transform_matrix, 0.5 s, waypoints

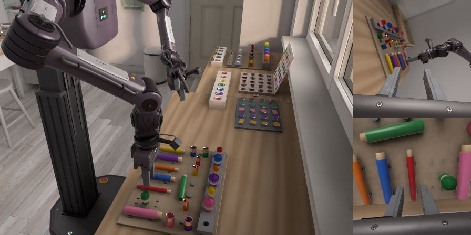R 377 -357 56, -1 0 -100, 0 -100 0, 28. L 383 61 143, 25 -96 -7, -38 -17 91, 40. Base. Camera 626 -1067 692, -19 85 -50, 98 22 0
right matrix: 1.000 -0.002 -0.008 0.377 -0.002 -1.000 -0.001 -0.357 -0.008 0.001 -1.000 0.056; gripper: 0.028
left matrix: 0.891 -0.376 0.252 0.383 0.202 -0.168 -0.965 0.061 0.405 0.911 -0.074 0.143; gripper: 0.040
base: 0.000 0.000 0.000

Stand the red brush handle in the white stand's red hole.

left matrix: 0.706 -0.660 0.257 0.375 0.235 -0.123 -0.964 0.045 0.668 0.741 0.068 0.148
